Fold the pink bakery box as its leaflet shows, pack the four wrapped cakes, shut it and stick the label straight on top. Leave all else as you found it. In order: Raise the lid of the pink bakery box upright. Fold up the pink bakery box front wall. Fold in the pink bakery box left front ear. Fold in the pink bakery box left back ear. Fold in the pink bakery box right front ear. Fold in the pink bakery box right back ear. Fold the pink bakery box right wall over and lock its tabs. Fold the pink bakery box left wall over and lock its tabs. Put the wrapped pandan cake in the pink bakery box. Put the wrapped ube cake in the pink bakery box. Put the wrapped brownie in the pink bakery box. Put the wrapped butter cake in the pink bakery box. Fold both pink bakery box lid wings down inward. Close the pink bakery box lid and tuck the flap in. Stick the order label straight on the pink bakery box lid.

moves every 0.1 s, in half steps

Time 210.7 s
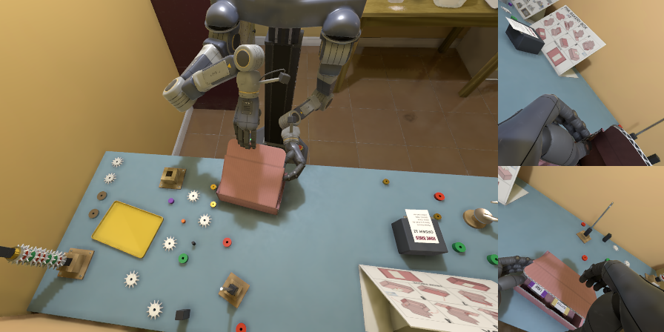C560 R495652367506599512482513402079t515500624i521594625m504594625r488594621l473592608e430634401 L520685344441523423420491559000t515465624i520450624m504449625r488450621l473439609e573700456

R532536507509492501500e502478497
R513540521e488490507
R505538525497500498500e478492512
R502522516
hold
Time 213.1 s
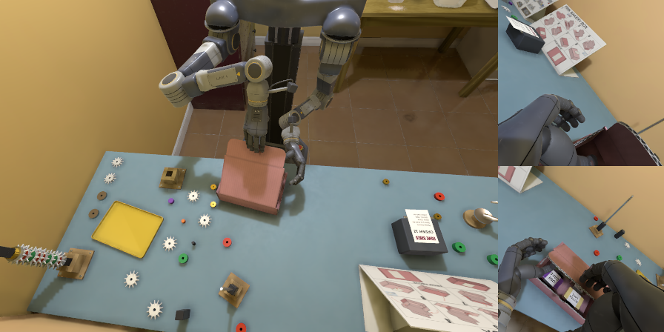C560 R499661371504599515485516402079t515500624i521594625m504594625r488594621l473592608e428630402 L519685344440522423420491559051t515486625i521420625m504420625r487420622l472417609e573700457

L502494511501500498500
L509488537502502494500
L519482558504504491500t500501500i500499500m500499500r500499500l500499500
L533480551507506486500
Ri501499499 L546482528511510483500t500505500i500495500m500495500r500495500l500496500
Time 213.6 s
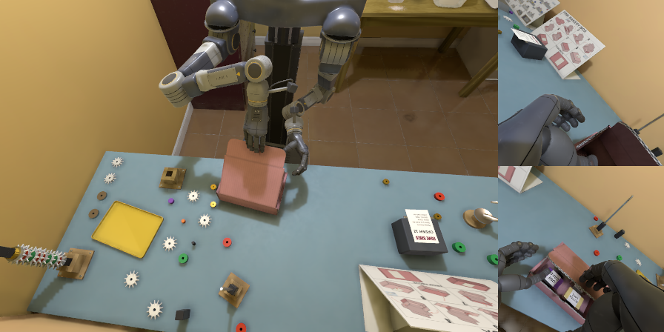C560 R499661371505599515485515402079t515500624i521595626m504594625r488594621l473592608e428630402 L524682353440529425421494561052t515487625i521419625m504420625r487419622l472416609e575697466

L550486505513518484500l501498500
L552488491513524487500l501498500
Ri500499500 L551488486513528487500l500499500
L539488485515532488500m500499500r500499500l500498500
L521490483515538488500
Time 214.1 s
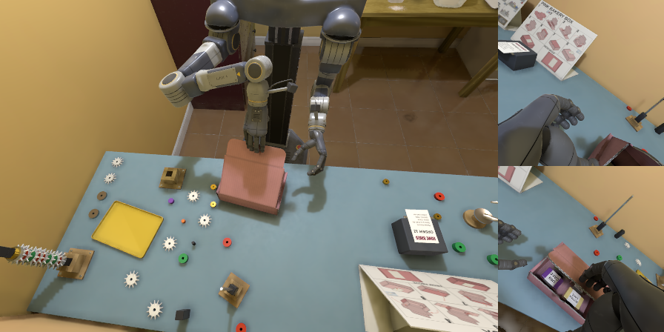C560 R500661371504599515485516402079t515500624i521594625m504594625r488594621l473592608e428630402 L537680352430546446436494577061t515491625i521415625m504415625r487415622l473412609e573698465

L509492479517546489500
L503494478518552491500
Ri499499500 L500494478517556489500
L497494479519560489500
L498494484518554491500
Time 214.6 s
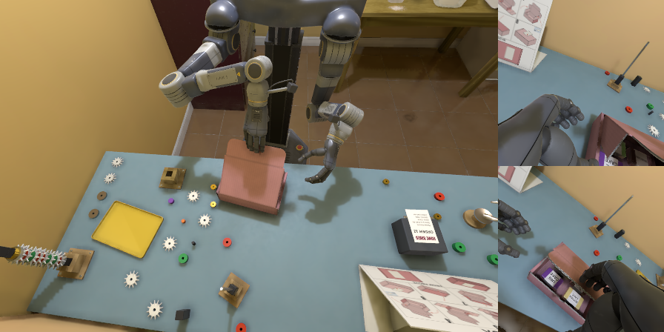C560 R500661371504599515485516402079t515500624i521594625m504594625r488594621l473592608e428630402 L538679347420559493479483596061t515491625i521415625m504415625r487414622l473412609e565700431

L500496493509530494500
hold
Ri500500501 L498498506500502500500
hold
L500500500
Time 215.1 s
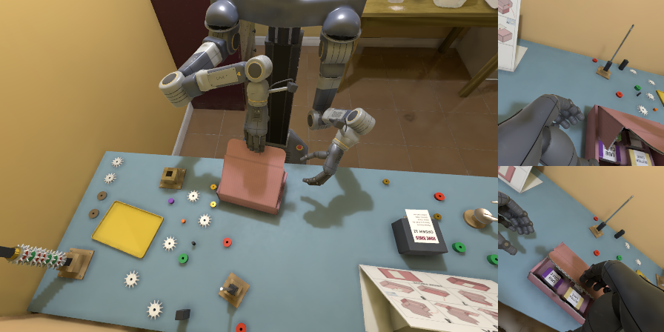C560 R500661371504599515485515402079t515500624i521594626m504594625r488594621l473592608e428630402 L538678347421561507493479598061t515491625i521415625m504415625r487414622l473412609e565698422

R500500500i501499500 Lt501500500i500498500
Lt523493500i501489499m500493501r500498500
Lt547466491i502474494m500478502r499488499l498496499
Lt554441474i504453480m500455494r498468495l494487494
Lt532426458i505457476m500442477r496452483l490474485
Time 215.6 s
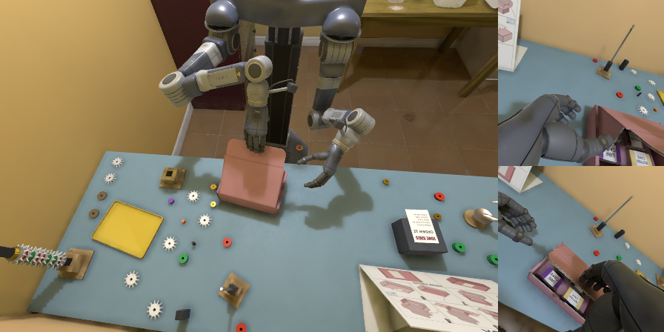C560 R500661371504599515485516402079t515500624i521594626m504594625r488594621l473592608e428630402 L538679347421561507493479598059t560464618i523388620m504392627r486401621l471407608e565698422

Lt494431455i504470479m500461481r497460482l490474482
Lt482456470m500483488l493479482
Lt485481488i501494494m500492492r499490491
Lt493495497i500497497r499493493l499495494
L488496499502504501500t497499500
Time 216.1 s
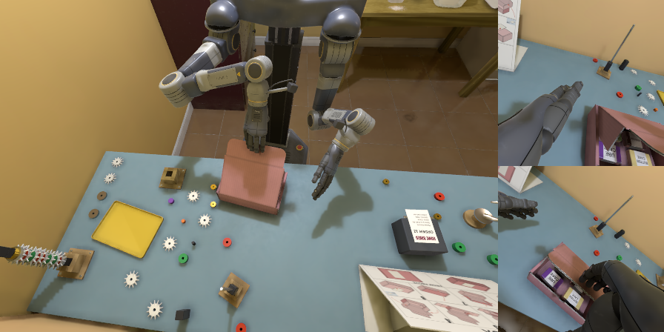C560 R500661371504599515485516402079t515500624i521594626m504594625r488594621l473592608e428630402 L538679347421561507493479598029t558397574i527357597m504349604r483358601l460378586e565698422

L452486489505522503500t499500500
L420480480508538506500t499500501
Ri500500499 L414478474513544506500
L421480471515544503500
L427484468517546499500t499500500
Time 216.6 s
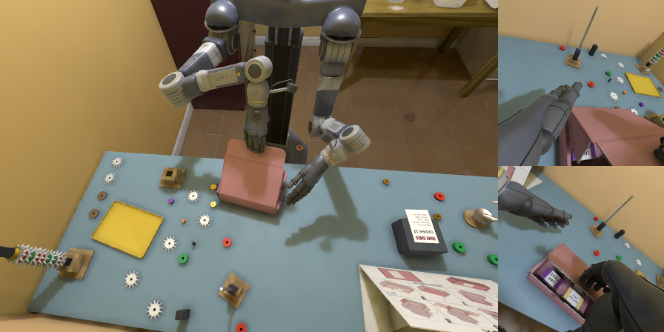C560 R500661371504599515485516402079t515500624i521594625m504594625r488594621l473592608e428630402 L519674342426556539525470592029t556397575i527356597m504347602r483356598l460378585e562690404

Ri499500500 L435496468518546495500t500500499
L442522468519542489500t500500499
L447546472519540486500
Ri500499501 L454554479514538486500
L458554487507536486500
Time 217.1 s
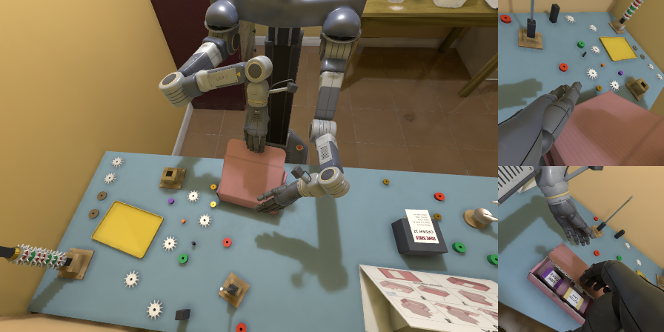C560 R500661371504599515485516402079t515500624i521594625m504594625r488594621l473592608e428630402 L504681335456551574556451567029t556396574i527356597m504347602r483356598l460378585e557672385

L461552490502534487500
L461550500501532488500
L464546517501530491500
L469536532500526493500
L479520539498514496500
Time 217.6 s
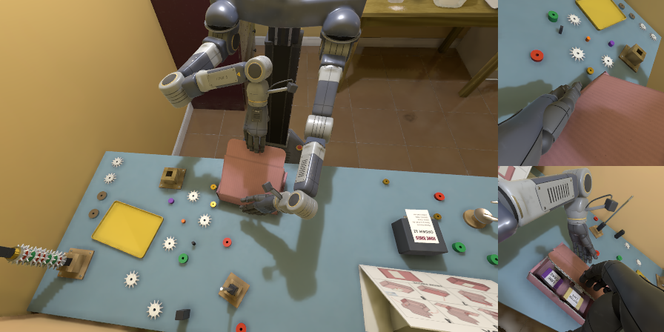C560 R500661371504599515485515402079t515500624i521594626m504594625r488594621l473592608e428630402 L495694337486552584568444546029t556396574i527356597m504347602r483356598l460378585e549658377

L489506534498504499500
L497500519
hold
hold
R503524524496502502500i501499500e492484504 L501510506482502505500
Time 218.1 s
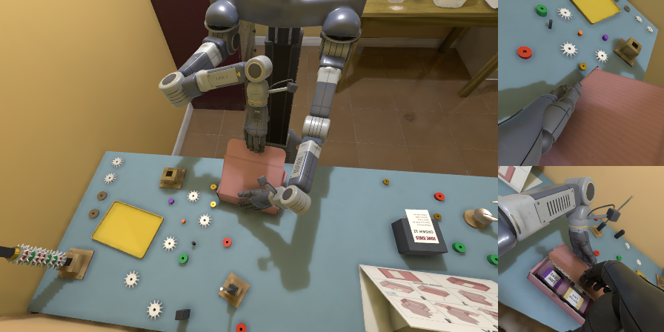C560 R500661371504599515485515402079t515500624i521594626m504594625r488594621l473592608e428630402 L494695341488552584569444545029t556396574i527356597m504347602r483356598l460378585e548663380

R507548543493504503500e484472506 L503520509464502510500
R507558548491504503500e489478505 L506522513458502513500
R505560542493502503500e497502501 L504522512458502513500
R505562535493500503500i499500500 L501522506458500513500
R507568529492500502500 L501524503458500513500
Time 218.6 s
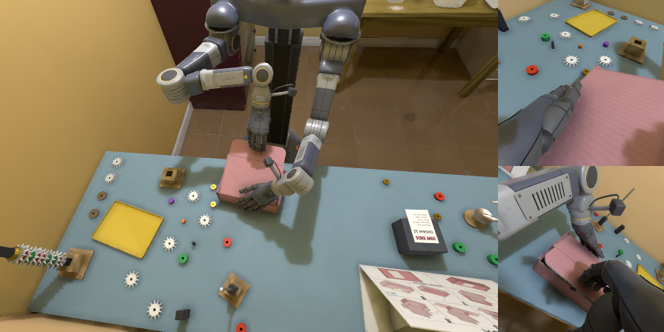C560 R501677381502600507483507402079t515500624i522593626m504594625r488594621l473592608e427628402 L494702342481579559574472561029t556396574i527356597m504347602r483356598l460378585e554682393

R505570525492500502500 L499524502458500513500
R506568521493500503500e512530496 L500524500461500512500
R506562516494500501500m500500501e514526497 L501518498472500510500
R504556512496500502500e508526498 L500510500484500506500
R502550508e507524500 L499504502493500503500
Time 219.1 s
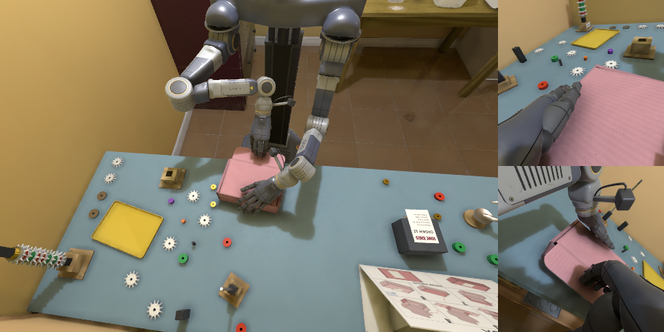C560 R502695386500600501483501402079t515500624i521593626m504595626r488594621l473592608e430637401 L494708341473591533576499565029t556396574i527356597m504347602r483355598l460378585e558690405

R501546506497500501500e504520501
R503546507
R502546508l499503499
R500548507
R499546504e499532509
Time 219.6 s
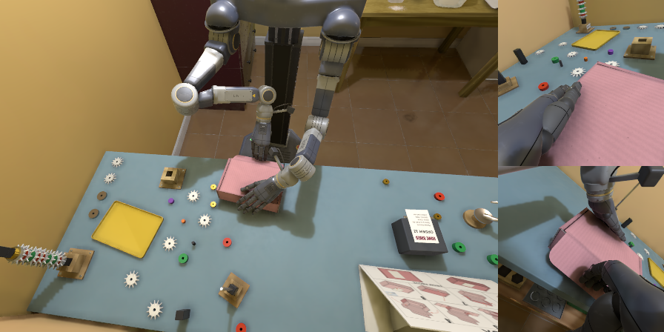C560 R503706387500600499483499401078t515500624i521593626m504592626r488594621l473594607e432643402 L494708341473591532576500565029t556396574i527356597m504347602r483355598l460378585e558691405

R501540506503502499500i501501500e499532509
R499534504
R499522502i500501500m499503500
Rm499504500
hold
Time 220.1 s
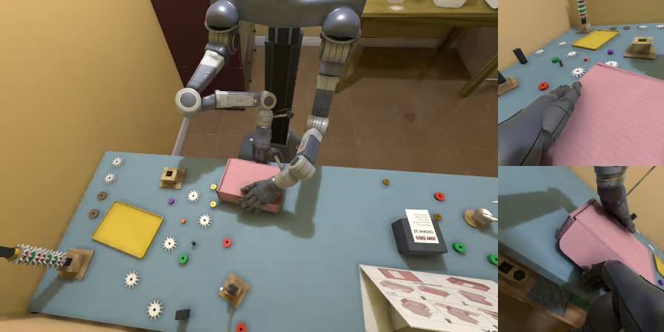C560 R503713388500600499482499402078t515500624i521594626m504592626r488594621l472595607e433648403 L494708341473591532576500565029t556396574i526356596m504347602r483355598l460377585e558691405

Rm500505499 Ll499500500
R498498496 L501498503501500498500i501501501
R498476496496500502500m500505499 L501490503513500494500
R498450496491500503500 L499482504530500491500
R499440494m500504500e497472493 L502476504537500488500
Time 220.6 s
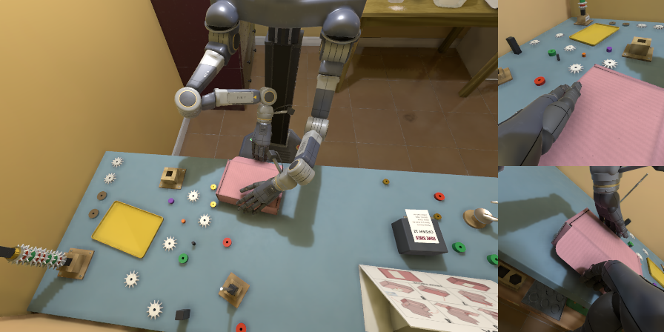C560 R503707388498600495483495402078t515500624i521594626m504593625r488594621l472595607e433646402 L494706341477586546575486564030t556396574i527356596m504347602r483355598l459377585e557687400

R495440489m500504500e491466496 L502476504537500488500l501500500
R493440478504500498500e479464503 L501478503536500490500
R489444466507500497500m500506500 L499478502536500490500i502502503
R485464454503502499500m500507500 L499478502537500491500
R483486446494502501500m500508500r500502500 L500478500537500491500i502504505
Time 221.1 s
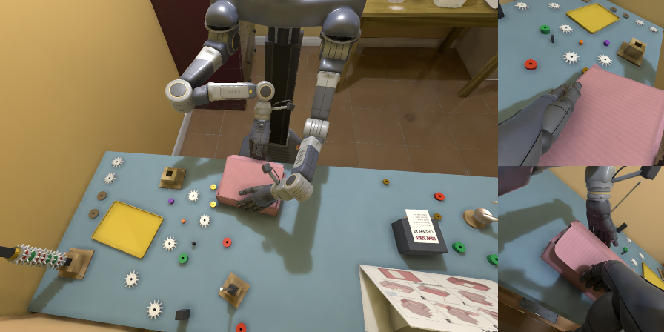C560 R501695380500600498482498402077t515500624i521593626m504591625r488594622l472595607e429639403 L494699341484567573572457555031t556396574i527354593m504347602r483355598l460377585e552675388

R485502451484500506500 L498480499536502490500
R488512461474500509500m499509500 L498482499533502491500i501505506
R490520472464502510500e518504491 L499488502519502493500i501505506l500500501
R492522483459502511500e529508486 L501496506507502497500
R497512493471500507500m499507499 Li501505506
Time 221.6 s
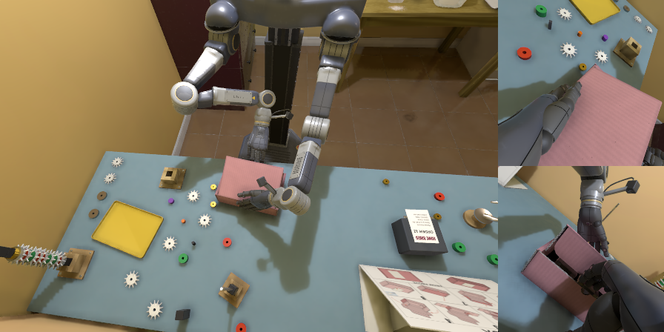C560 R498699372491595471484469406080t515500624i521594626m504596626r488595622l472595607e432639401 L494695341488552584569443545030t556396574i527355595m504347602r482355597l460376585e548662380

Li501506506l499501501
R498498496m500505499 Li501505506
Rm500504499 Li501505506
Rm500503499 Li500505506
Rm500502500 L501502506497500501500
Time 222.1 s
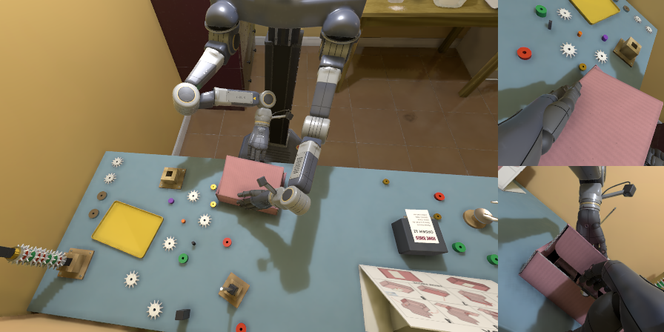C560 R498699372491594468484467407080t515500624i521594626m504596625r488595622l472595607e433640400 L494695341488553584569444545030t556396574i527356597m504347602r482355597l460378586e548662380

R495498497 L502510508485500504500i500506506l500499499
R493498496500500500500m499502500 L502518511474498509500
R493498496m499501500 L503520514470498509500i501504504l500498498
R493498496500500500500 L502520511467498509500l500498497
R495500497 L502520508467500509500i500503503l501500499
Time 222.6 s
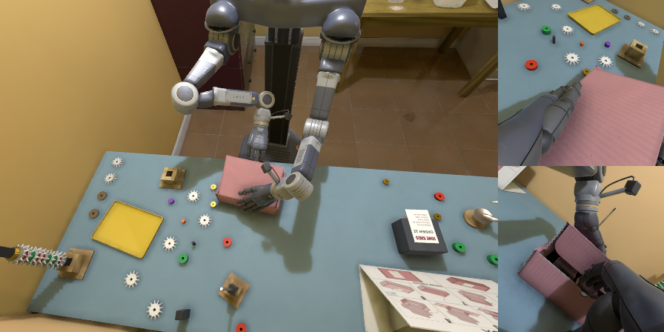C560 R497700371491594468485467407079t515500624i521594626m504594626r488595622l472595607e432640401 L493700342481571568572463559029t556396574i527358599m504347602r482355597l460377585e552675388

R494500498500500500500 L502520508467500507500i500502502
L500522507467500507500
R497500498500500500500 L501522506467502509500i500501501l500499498
Rm500502499 L502522504467502509500i500501500
R497500498499500502500 L501522503466500508500i500501500l499498497
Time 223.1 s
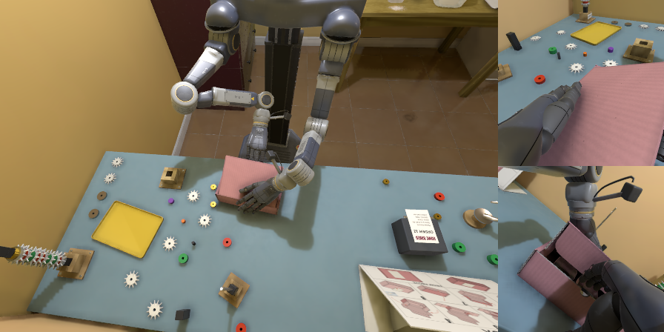C560 R497700371491594467486466407079t515500624i521594626m504594625r488595622l472595607e431640401 L493706341475587543574488566028t556396574i527359599m504347602r482355597l461379587e556686399

L499522502466500508500i500501501
R498500499497500501500 L500522500467500509500i500499500l499498496
R500500500 L501520498467500509500l500498495
R501500503497500501500m500503500 L501522498468500508500l500497494
R500498507 L499526497464500510500t500500501i500499499l500497495
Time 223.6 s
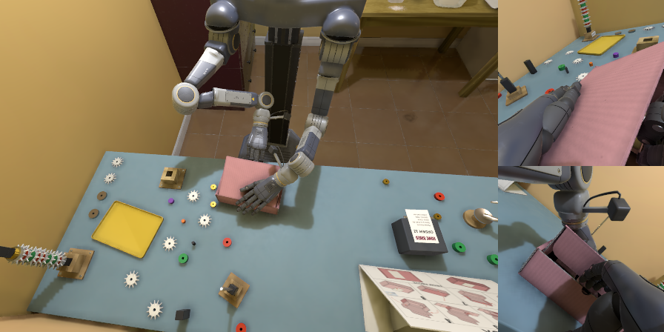C560 R497701372491593465487464408077t515500624i521594626m504591625r488595622l472595607e432640401 L492710338468593515574514566028t555396574i527358598m504347602r482355597l460376583e559694410

R503496514m500506500 L501530496462500510500l500500501
R507490526503502499500m500508500 L501526498468500508500t500500501
R510486536509502497500i500499500e507500497 L501520498479500506500t500500501
R510480538515500496500m500507499 L500514500489500502500
R509472537519500496500m500499500 L502508501t501501501
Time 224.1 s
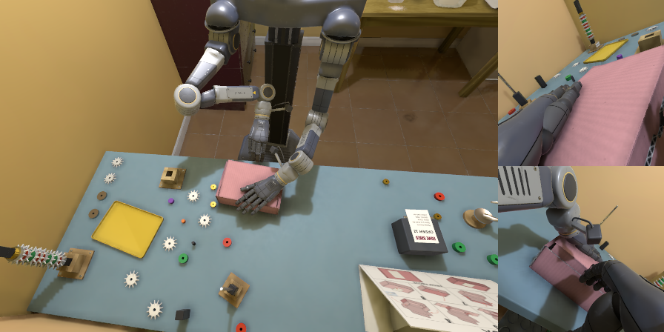C560 R499698381493596473485472405081t515500624i521594626m504598625r488595622l472595607e433642401 L492713336463593497573531561029t556396574i527356596m504347602r482355597l460377585e561697419

R508460534522500496500m500497500
R508454527523500494500m500496500 Lt500500501i500501501
R505470518515500496500
R503490507506500499500 Lt500500501
Lt499500501i500501501
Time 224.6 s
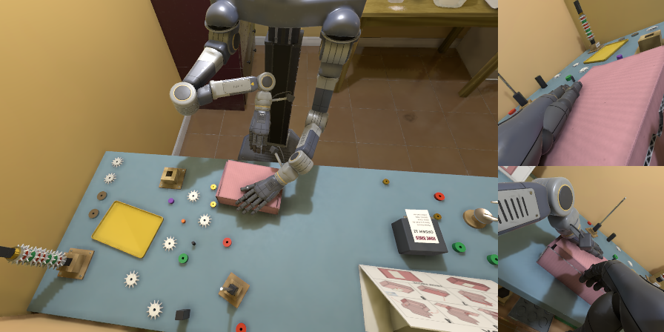C560 R501691387496599486485486402079t515500624i521594625m504594625r488595622l472595607e431641401 L492713336463593497573531561030t557396574i527356596m504347602r482355597l460377585e562697419

R500498500 Lt501501501
L503502502t498500501
L511482505496504492500
L521458509494510484500t500501500i500501501
L528452516498518482500t500500499
L534462525504524483500
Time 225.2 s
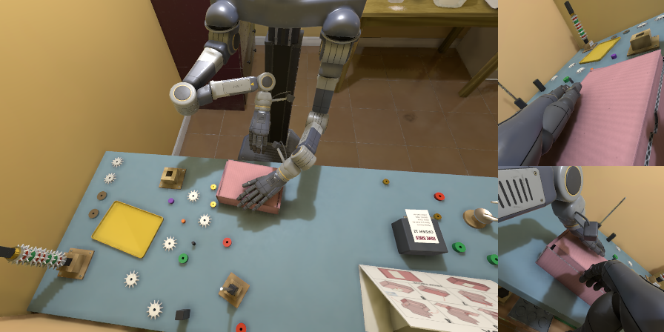C560 R501691386496599486485486402079t515500624i521594625m504594625r488595622l472595607e431641401 L496707338472596498580525555029t555397575i527357597m504347602r482355597l460377585e562696416

L539470531507528486500i500499500
L540472534508534484500
L538474533507536483500
L535478531505536482500i500500499
L532480531504538479500i500499498
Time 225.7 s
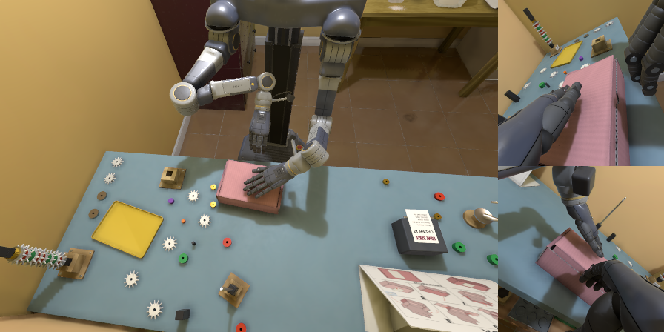C560 R501691386496599486485486402079t515500624i521594625m504594625r488595622l472595607e431641401 L507700347489599510596508528029t555396574i527356597m504347602r482355598l460377585e563692407

L530480530506540477500
L524484526505534482500i500499498
L518490519502526487500i500498497
L509506511494518491500
L503522502488512497500i500498497
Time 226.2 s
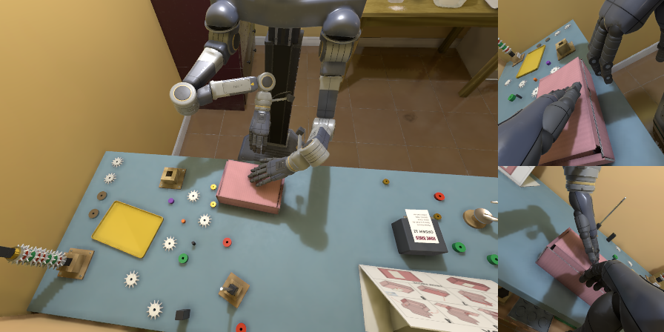C560 R501691386496599486485486402079t515500624i521594625m504594625r488595622l472595607e431641401 L514698353507599510600493500029t555396574i526359600m504346601r482355598l460377585e564688400

L501526498487508501500
L501522498488506499500m501501501
L500512500494504498500
R499500502 L499500502498502499500m501502502
L499478502m502502503
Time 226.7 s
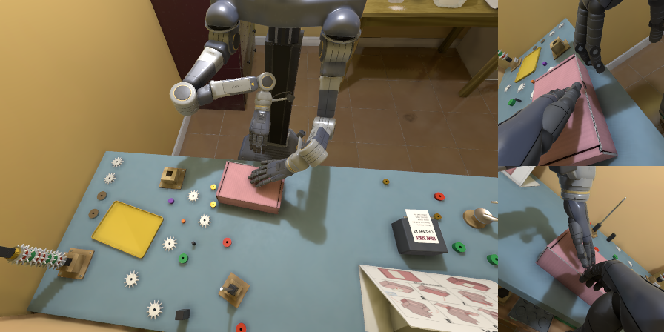C560 R501691386496599486485486402079t515500624i521594625m504594625r488595622l472595607e431641401 L514702352507600502600493495029t555396574i526359600m504346600r482355598l460377585e565690403

L499456502
L499438502m500500501
L501432503m499500500e502470461
L501454503m499500499e509478472
Lm500498498
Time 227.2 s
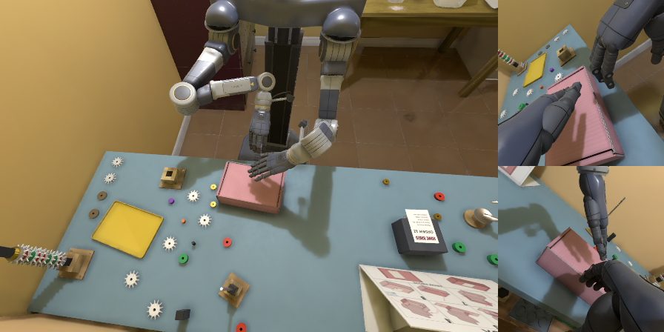C560 R501691386496599486485486402079t515500624i521594625m504594625r488595622l472595607e431641401 L514688352507600502600493495027t555396574i526359600m504348605r482355598l460377585e565684395

Lm500497497
hold
R496496499500498500500t500504500i500496500m500495500r500496500l500496501 L508496503500496500500m500498497
R470484484503484499500t500512500i500489500m500488500r500488500l500489502e436468531 L546488507497480505500e539512514
R443472469508470498500i500489500m500488500r500488500e384446569 L586478512495462511500m500501500e573522532
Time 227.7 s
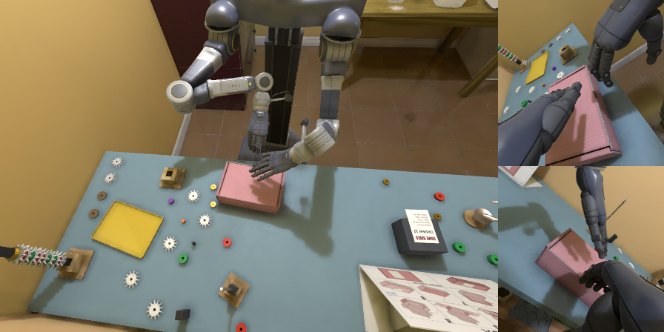C560 R498690385497599487490487401070t515504625i521589626m504589625r488590622l473590608e426638404 L518687352506600502600494502029t555396574i526359600m504345601r482355598l460377585e569686397

R436466462508464498500t500511500i500489500m500488500r500488500l500486501e377444594 L595476513496452514500m500501501e575524543
R439468459508462498500t500510500i500488500m500488500r500488500l500487500e397452600 L587480507496452514500e551522546
R440474453507464500500t500510500i500488500m500488500r500488500e422460592 L577486496494452513500
R445478449506464499500t500509500i500494500m500495500r500495500e446464577 L568490488494450513500e505510528
R451484448504462501500t500503500i500496500m500496500r500496500e465470559 L559494480494450513500e504520537
